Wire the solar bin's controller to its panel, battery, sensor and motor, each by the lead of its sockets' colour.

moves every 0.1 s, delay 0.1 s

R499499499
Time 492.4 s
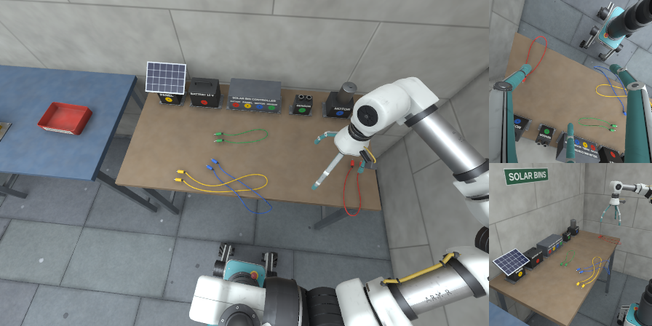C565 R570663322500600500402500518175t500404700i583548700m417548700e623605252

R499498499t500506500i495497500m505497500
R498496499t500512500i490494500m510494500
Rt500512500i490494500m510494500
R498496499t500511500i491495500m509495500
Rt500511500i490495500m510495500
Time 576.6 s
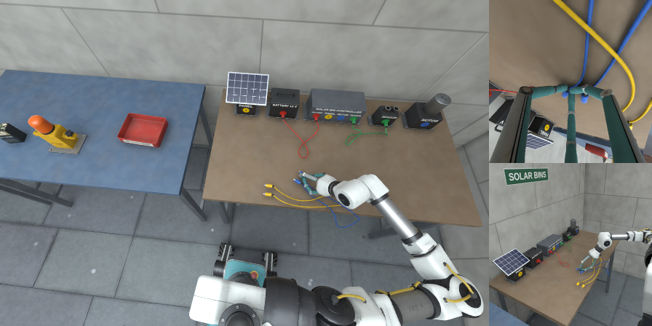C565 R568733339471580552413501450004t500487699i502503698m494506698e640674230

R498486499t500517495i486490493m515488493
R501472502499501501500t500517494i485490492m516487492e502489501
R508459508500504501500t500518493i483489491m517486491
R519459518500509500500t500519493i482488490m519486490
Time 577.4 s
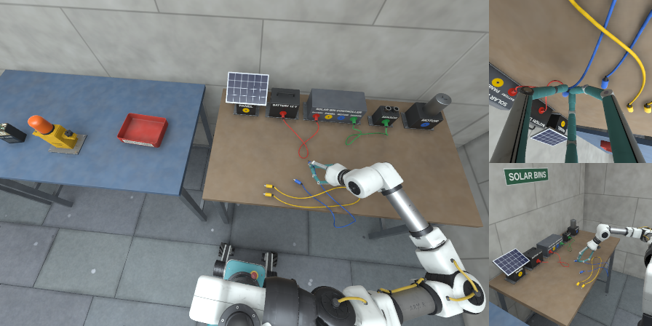C565 R575720345476581554408499460003t500488698i502503697m495507698e640671234

R551497548500520499500t500524490i476484486m524482486
R550501549500520499500t500525490i475484485m525481485
R551503549500520499500t500526489i473483484m526480484
R550505548501519499500t500527489i472482484m527480484
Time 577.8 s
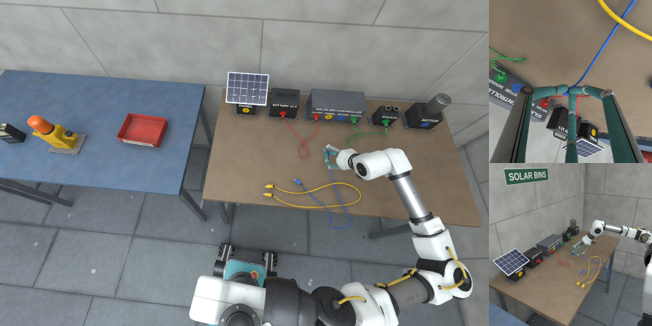C565 R594718363490581557401499484003t500488698i502503697m496507698e638674242

R548508548501518499500t500528488i471482483m529479483e488506531
R541511545501515499500t500529488i470481482m529478482
R530514539501511499500t500530487i469481481m530478481
R518513527t500531486i468480479m531477480
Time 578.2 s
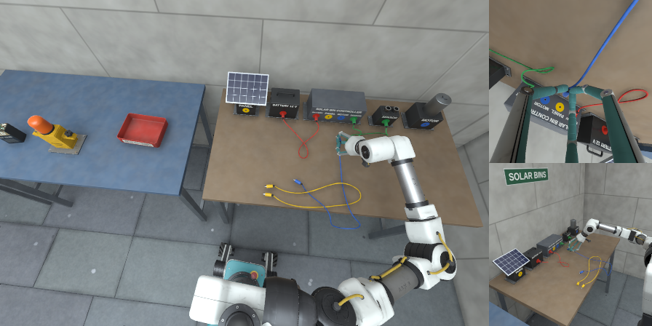C565 R610720378501581558400499502002t500489698i502503697m497507697e634676253

R508508515i466479478m532476479
Rt500526489i473483484m526480484
Rt500524490i475484486m524481486
hold
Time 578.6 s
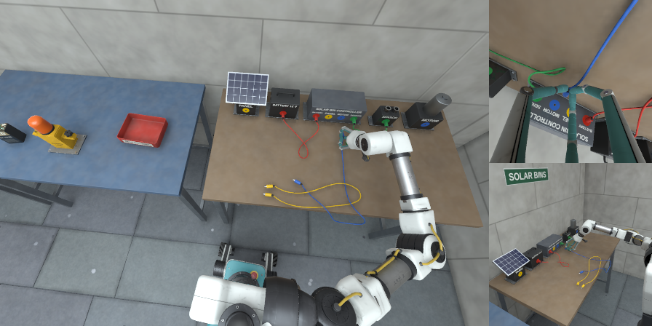C565 R617724386505581558400500509002t500489698i502502697m497507697e631678258

R498499499500501500500t500525490i474484485
hold
hold
hold
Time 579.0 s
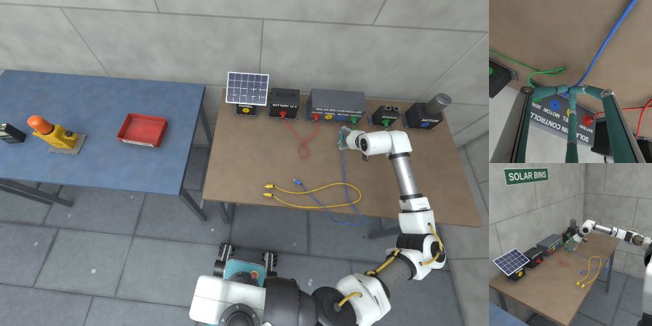C565 R617724387506581558401500510002t500489698i502503697m497507697e631678258

hold
R499498509502501500500
R500498519504503499500
R500498529506505499500
R501498534506506499500
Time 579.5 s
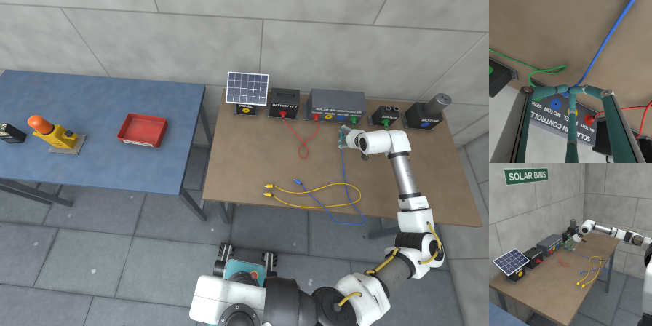C565 R617724388506581559401499511002t500489698i502503697m497507697e630678260

R501497533505505499500
R501498529
R501498521502502500500
R500498515
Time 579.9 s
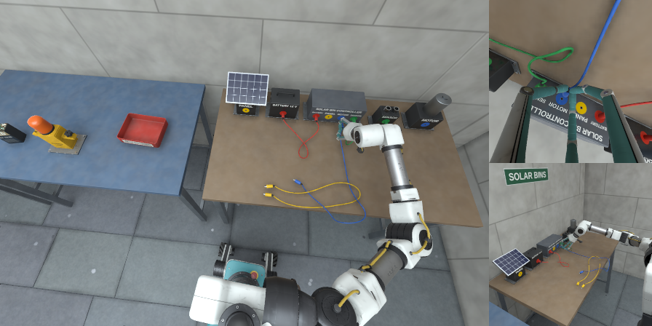C565 R618724400510577563401499517002t500489698i502503697m497507697e626680267

R500498510
R500498507
R499498504
R499498502
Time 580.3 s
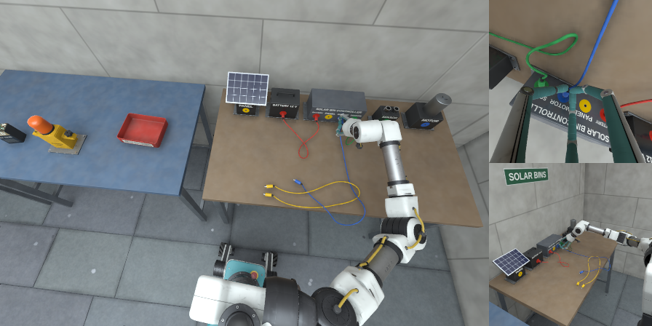C565 R618724405511576564402499518002t500489698i502503697m497507697e623680270

Rt500526489i472483484m526480484
Rt500530487i468481480m530477481
Rt500533485i464478477m533475478
Rt500535484i462477475m535474476
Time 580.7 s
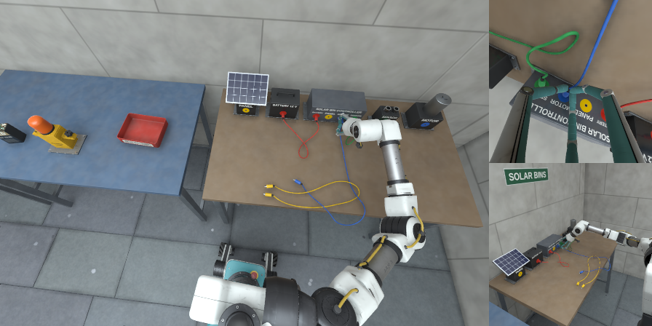C565 R619724406511576564402499518002t500489698i502502697m497507697e623680271

R498498503
R498498508
R498498513i463478476
R497498517t500534484m533475477
